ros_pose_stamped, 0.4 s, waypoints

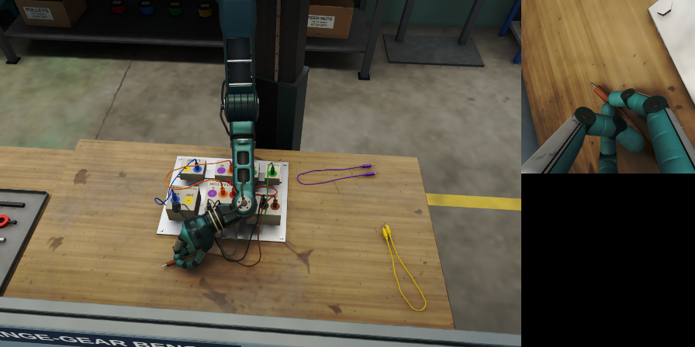R 514 11 854, 49 -42 -76, -58 50 -64, 16, tips 0 30 105, 8 5 149, -9 5 149. Base. Camera 901 438 1866, -58 -27 -77, -42 91 0
pose: {position: {x: 0.5143, y: 0.0105, z: 0.8544}, orientation: {x: -0.394, y: 0.853, z: -0.312, w: 0.143}}
gripper: {position: 0.0163}
thumb: {thumb_x: 0.0000, thumb_y: 0.0296, thumb_z: 0.1052}
index: {index_x: 0.0085, index_y: 0.0049, index_z: 0.1494}
middle: {middle_x: -0.0086, middle_y: 0.0050, middle_z: 0.1493}
base: {forward: 0.0000, left: 0.0000, turn_left: 0.000}

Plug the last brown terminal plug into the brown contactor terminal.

pose: {position: {x: 0.5133, y: 0.0102, z: 0.8748}, orientation: {x: -0.394, y: 0.853, z: -0.311, w: 0.142}}
gripper: {position: 0.0014}
thumb: {thumb_x: 0.0000, thumb_y: 0.0296, thumb_z: 0.1049}
index: {index_x: 0.0025, index_y: 0.0019, index_z: 0.1462}
middle: {middle_x: -0.0026, middle_y: 0.0020, middle_z: 0.1461}
